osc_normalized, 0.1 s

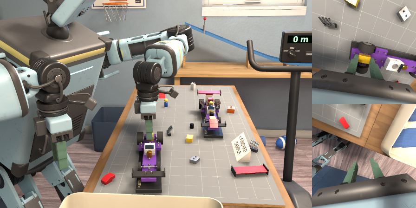R 332 -283 143, 0 0 -100, 85 -53 0, 38. L 376 78 69, 1 0 -100, 46 -89 0, 32. Base. Camera 857 -782 528, -44 83 -34, 89 46 -1

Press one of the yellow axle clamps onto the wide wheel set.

[0.000, 0.000, 0.000, 0.000, 0.000, 0.000, 0.32, 0.000, 0.000, 0.000, 0.000, 0.000, 0.000, 0.98, 0.000, 0.000, 0.000]
